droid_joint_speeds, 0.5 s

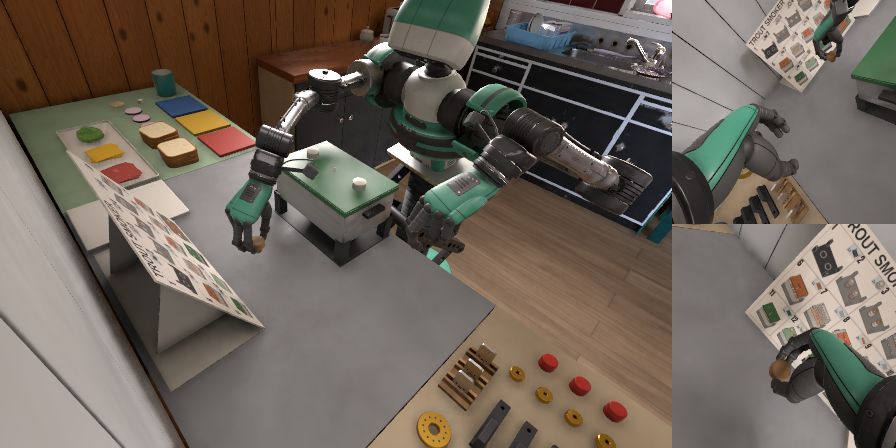R joints 105 -9 -93 36 81 -56 23, 696 122 88, -1 1 -100, 90 43 0, 28, tips 15 24 124, 24 67 126, 6 66 125, -10 40 59, -21 41 54. L joints 107 89 -68 106 96 -79 3, 485 405 231, 0 0 -100, -97 26 0, 45, tips 15 -17 124, 24 -77 125, 6 -76 126, -10 -40 66, -21 -39 60. Torso joints 174. Base. Camera 904 668 638, -47 -60 -65, -82 57 7

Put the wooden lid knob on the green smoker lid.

[0.09, 0.35, 0.44, 0.45, 0.36, -0.31, -1.02, 0.86, -0.002, 0.002, 0.001, 0.000, 0.000, 0.000, 0.000, 0.000, 0.000, -0.002, 0.003, -0.004, -0.002, 0.001, -0.005, 0.00, 0.00, 0.00, 0.00, 0.00, 0.00, 0.00, 0.54, 0.000, 0.000, 0.000, 0.000, 0.000, 0.000, 0.000, 0.000, 0.000, 0.000, 0.000, 0.000, 0.000, 0.000, 0.000, 0.000, 0.000, 0.000, 0.000]
